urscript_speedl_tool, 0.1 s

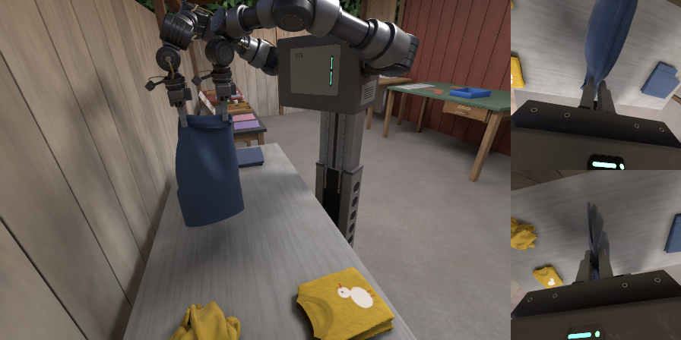R -271 210 830, -1 100 5, -19 -5 98, 11. L -129 206 855, -8 99 9, -19 -10 98, 8. Base. Camera 680, -4 45 89, 100 9 0

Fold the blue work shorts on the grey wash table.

speedl(in_tool([0.000, 0.000, 0.000, 0.00, 0.00, 0.00]), a=5) # right
rq_move(241) # right
speedl(in_tool([0.000, 0.000, 0.000, 0.00, 0.00, 0.00]), a=5) # left
rq_move(242) # left
set_base([0.000, 0.000, 0.00])
